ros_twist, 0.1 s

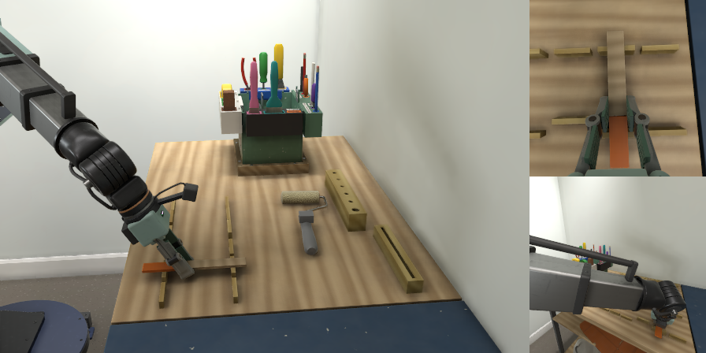R 572 -473 22, 50 1 -87, 2 -100 0, 23. Base. Camera 644 -1293 560, 8 91 -41, 100 -9 0

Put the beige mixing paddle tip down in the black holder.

twist: {linear: {x: 0.002, y: 0.000, z: 0.070}, angular: {x: 0.00, y: 0.00, z: 0.00}}
gripper: {position: 0.001}
cmd_vel: {linear: {x: 0.000, y: 0.000}, angular: {z: 0.00}}
